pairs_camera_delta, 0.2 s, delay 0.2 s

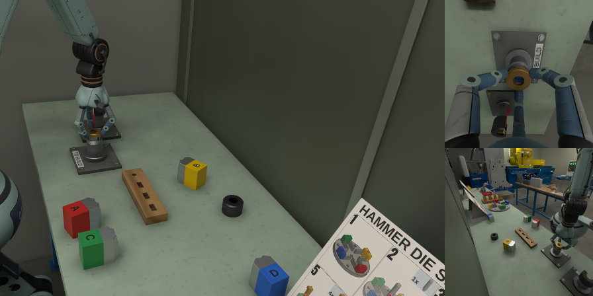R -393 -55 1282, -12 87 48, -99 -12 -3, 42, tips 0 -30 146, 25 14 146, -25 14 146. Base. Camera 728, 11 -87 -49

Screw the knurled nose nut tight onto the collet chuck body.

position x=+0 y=+0 z=+0 grip=+9 thumb thumb_x=+0 thumb_y=-3 thumb_z=+0 index index_x=+4 index_y=+3 index_z=+0 middle middle_x=-4 middle_y=+3 middle_z=+0 | base forward=+0 left=+0 turn_left=+0.0
